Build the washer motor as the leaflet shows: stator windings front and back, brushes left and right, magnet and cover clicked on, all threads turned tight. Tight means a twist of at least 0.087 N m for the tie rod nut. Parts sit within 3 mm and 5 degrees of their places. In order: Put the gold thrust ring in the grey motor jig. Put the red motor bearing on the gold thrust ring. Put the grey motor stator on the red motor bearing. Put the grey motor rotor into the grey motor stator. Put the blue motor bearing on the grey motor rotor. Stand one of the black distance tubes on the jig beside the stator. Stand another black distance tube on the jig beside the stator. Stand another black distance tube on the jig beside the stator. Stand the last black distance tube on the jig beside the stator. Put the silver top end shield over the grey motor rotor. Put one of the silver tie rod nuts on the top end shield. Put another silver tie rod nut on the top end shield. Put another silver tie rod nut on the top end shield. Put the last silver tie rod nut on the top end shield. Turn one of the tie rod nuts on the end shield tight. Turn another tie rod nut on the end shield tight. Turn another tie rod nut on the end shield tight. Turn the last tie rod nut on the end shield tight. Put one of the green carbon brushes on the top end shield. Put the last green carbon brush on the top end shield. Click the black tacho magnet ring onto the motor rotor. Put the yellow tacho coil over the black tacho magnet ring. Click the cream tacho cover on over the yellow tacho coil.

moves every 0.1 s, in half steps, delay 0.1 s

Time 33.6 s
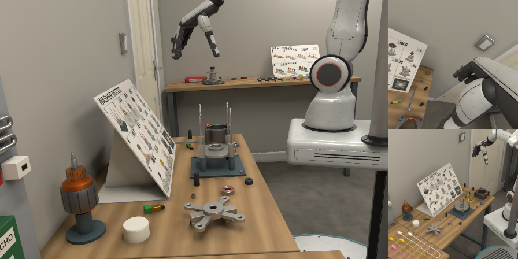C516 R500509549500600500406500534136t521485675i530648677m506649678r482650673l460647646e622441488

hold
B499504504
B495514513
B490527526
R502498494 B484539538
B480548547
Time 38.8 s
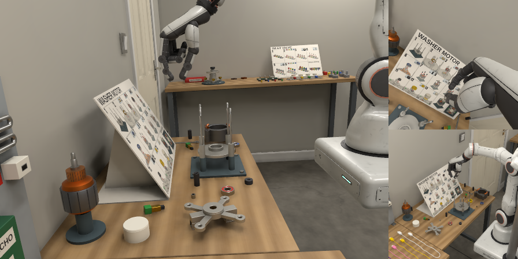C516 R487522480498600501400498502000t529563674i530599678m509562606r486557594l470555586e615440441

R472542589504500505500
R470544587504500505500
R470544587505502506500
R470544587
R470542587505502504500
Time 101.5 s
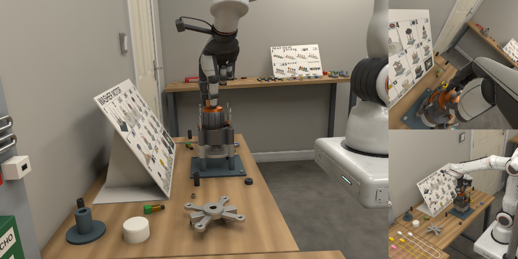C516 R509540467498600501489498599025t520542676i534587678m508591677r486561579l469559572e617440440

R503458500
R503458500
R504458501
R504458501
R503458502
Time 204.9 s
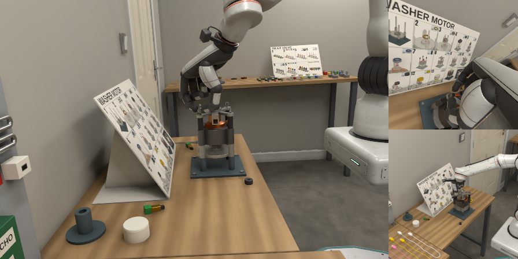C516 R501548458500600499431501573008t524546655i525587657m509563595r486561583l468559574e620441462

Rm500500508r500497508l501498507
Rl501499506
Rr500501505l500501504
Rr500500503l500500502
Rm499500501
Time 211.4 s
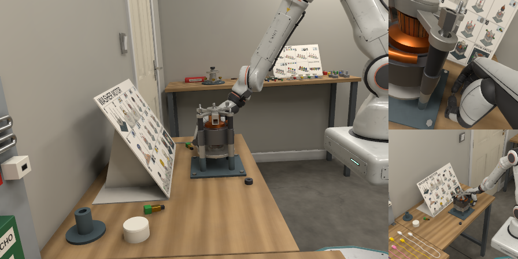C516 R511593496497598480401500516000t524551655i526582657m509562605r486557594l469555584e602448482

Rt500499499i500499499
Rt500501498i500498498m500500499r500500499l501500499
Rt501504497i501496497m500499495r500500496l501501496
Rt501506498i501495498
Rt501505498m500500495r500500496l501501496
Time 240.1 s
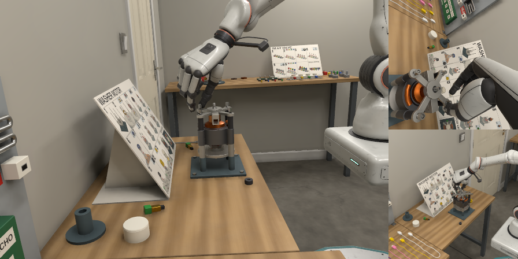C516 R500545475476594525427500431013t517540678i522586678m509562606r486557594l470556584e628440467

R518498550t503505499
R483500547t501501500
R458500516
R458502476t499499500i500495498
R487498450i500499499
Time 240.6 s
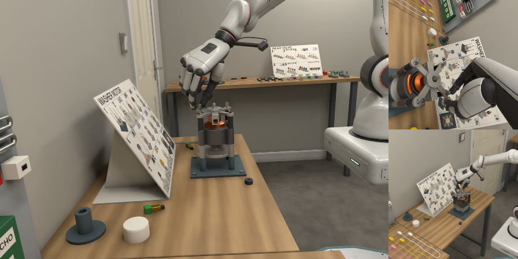C516 R498544481476594524427499431006t522547677i522587678m509562606r486557594l470556584e627440468

R522498454
R546498489t504504499
R547498525t507509499i500501501
R518498550t503505499
R483498547t500501500
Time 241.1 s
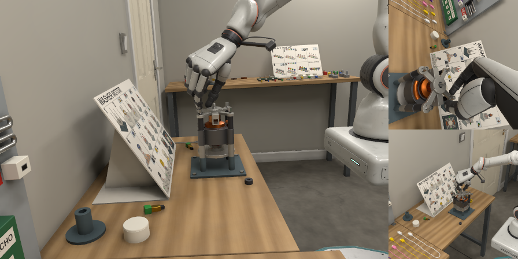C516 R504544479475594525427499431006t522547677i522587678m509562606r486557594l470556584e632440466

R458500516
R458502476t499499500i500494498
R487500450i499499499
R522498454
R544498488i500501500
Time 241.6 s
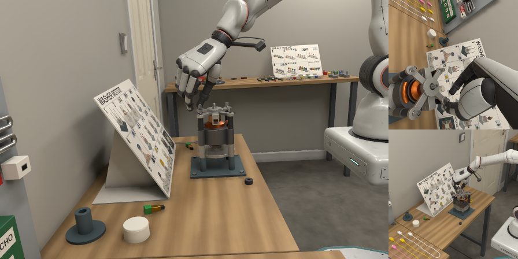C516 R498544477476594525427500431012t516540677i522586678m509562606r486557594l470556584e626440468

R547498525t507509499
R518498550
R483498547t500501500
R458500516
R458502476t499499500i500494499
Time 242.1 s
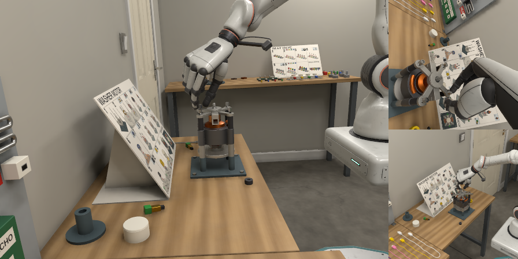C516 R501544483476594524427499431007t522547677i522589678m509562606r486557594l470556584e630440467

R487500450i500499500
R522498454
R547496487
R547498525t506509498
R516498549t502504499
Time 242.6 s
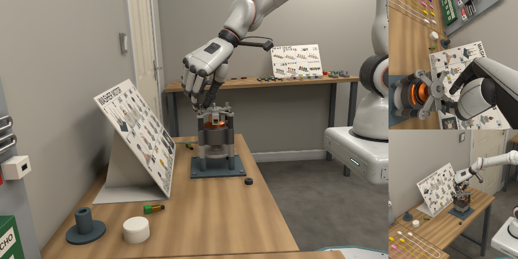C516 R503544476476594525427500431008t521545677i522586678m509562606r486557594l470556584e631440467

R486500549
R480502537t500499501
Ri500494499
Ri500496499
hold
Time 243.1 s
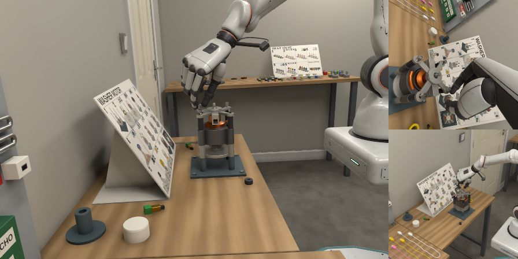C516 R501544484476594524427499431007t521546677i522587678m509562606r486557594l470556584e628440468

R500498497
R481498479i500497500
R465498459i499498500
R488500449i499500500
R522498457i500502500
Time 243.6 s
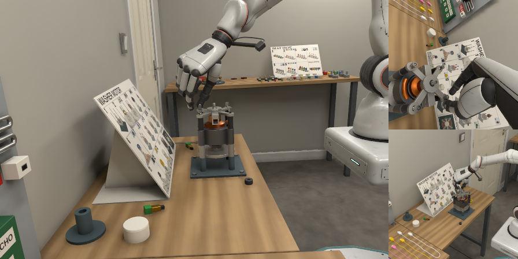C516 R497544479477594525427500431007t521545677i522584678m509562606r486557594l470556584e626440468

R546496489t504505499
R547498525t507510498
R516500549t502504499
R483500547t500501500
R459502515t499499500
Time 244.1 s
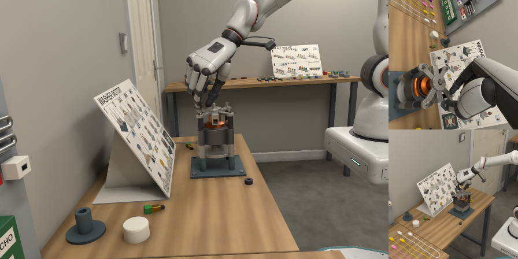C516 R503544481475594524428499431008t522547676i522591679m509562606r486557594l470556584e632440467

R458502476i500495499
R486498452
R521496455
R546498489
R548498526t507509499
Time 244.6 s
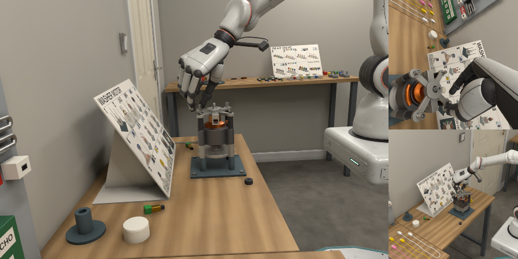C516 R500544475476594525427500431013t517540677i522586678m509562606r486557594l470556584e628440467

R519498549t503505499
R483500547t501501500
R458502516t499500500
R458502476
R487498450t499499500
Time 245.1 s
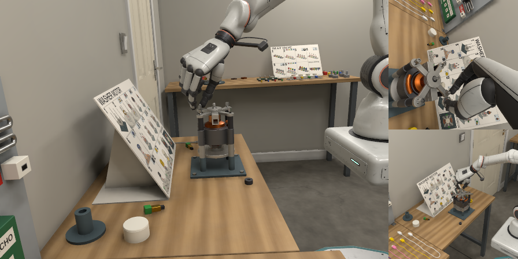C516 R498544481476594524427499431006t522547676i522587678m509562606r486557594l470556584e627440468

R521496455
R546496489t504504499
R548498526t507509499
R516500549
R481500546t500501500
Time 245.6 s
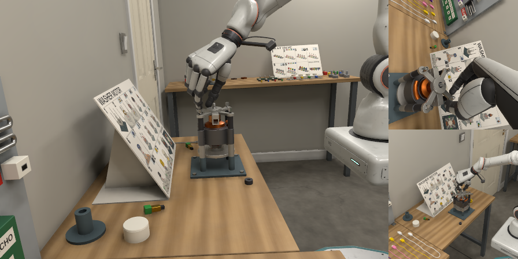C516 R505544479475594525427499431007t522546677i522587678m509562606r486557594l470556584e633440466

R458502516
R459502477i500495499
R489498452i500499500
R521496455
R544498488
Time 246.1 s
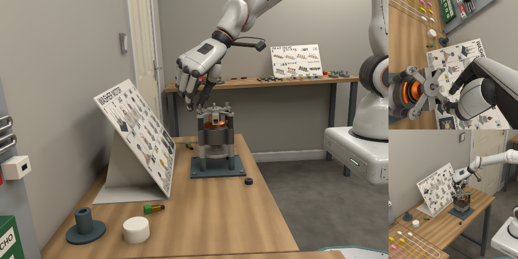C516 R498544477477594525427500431013t517540678i522586678m509562606r486557594l470556584e626440468

R547498525t506509499
R518498550
R483500547t500501500
R458502516t499499500
R457502478i500494498
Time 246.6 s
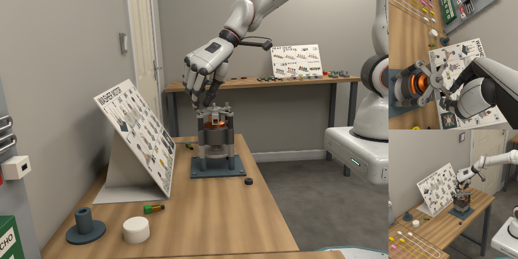C516 R501544483476594525427499431007t522547677i522589679m509562606r486557594l470556584e630440467

R489500452i500499499
R522496454
R544496488t504504499
R547498525t507509499
R516500549t503504499
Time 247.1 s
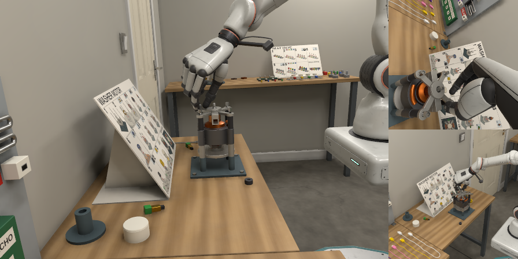C516 R503544476476594525427500431008t521545677i523586678m509562606r486557594l470556584e631440467

R483500547t500501500
R458500516i499498500
R457502478t499499500
R487500453
R521498455
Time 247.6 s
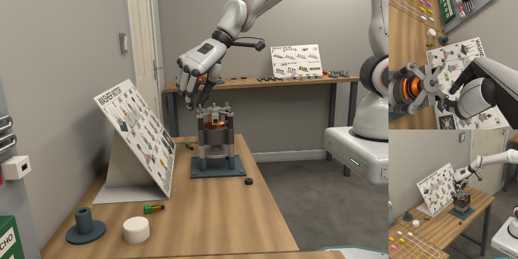C516 R497545479477594525427500431008t520545677i522586678m509562606r486557594l470556584e626440468

R546498489
R549498524t508509499
R519498549
R481500546t500501500
R456502515
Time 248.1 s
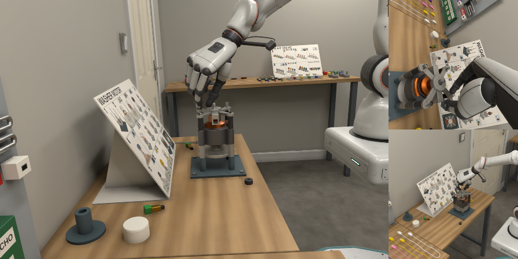C516 R504544480475594524428499431008t522547676i522591679m509562606r486557594l470556584e632440467

R455500479i500494499
R487498453i500499500
R522498457
R547498487
R548498523t508508499
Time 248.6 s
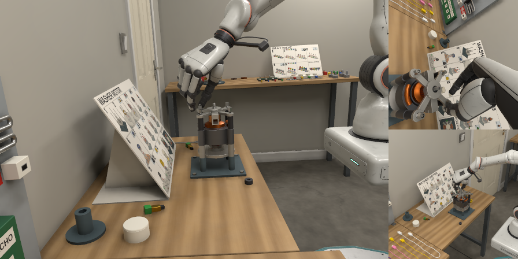C516 R500544475476594525427500431013t517540678i522586678m509562606r486557594l470556584e628440467

R516498549
R486500549t501501500
R477502518t499500500
R488502479i500493498
R497498473497494498500i500497499
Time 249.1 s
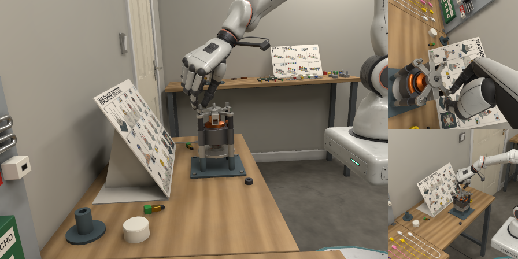C516 R501544481476594524427499431006t522547677i522587678m509562606r486557594l470556584e629440467

R500496493492486494500i500499500
R498496506487478490500i500501500
R497498508485472486500
R497498508484470485500
R498498506483470483500
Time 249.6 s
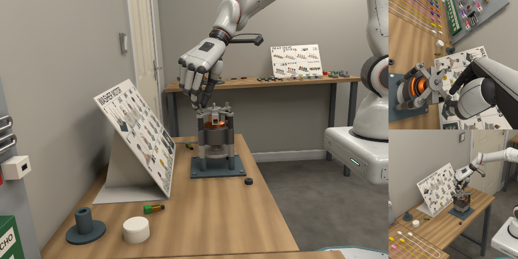C516 R500544479480597512441498419006t521547677i522586678m509562606r486557594l470556584e621441470

R498498506483472483500
R496498505486474482500
R498500506491478486500
R499500504493484490500
hold
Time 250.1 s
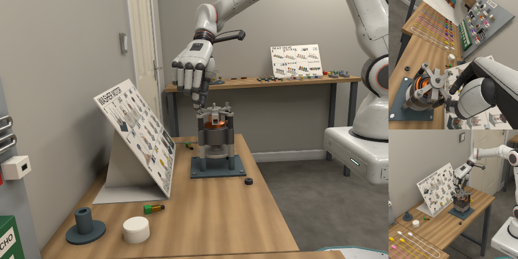C516 R500544479493600497462495408006t521547677i522586678m509562606r486557594l470556584e605446477

R502500501
hold
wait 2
Rt500505500i500497500
hold
Rt500505500i500496500
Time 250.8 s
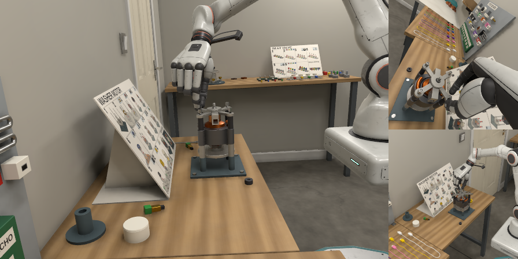C516 R500544479495600496463494407003t521549677i522584678m509562606r486557594l470556584e602447479

Rt500499500i500496501
Rt500499500
Ri501495500
Rt500501499
Rt501512497i502488496m500500498r500500498l500500499
Rt502522493i504478491m500499495r500500496l500500496
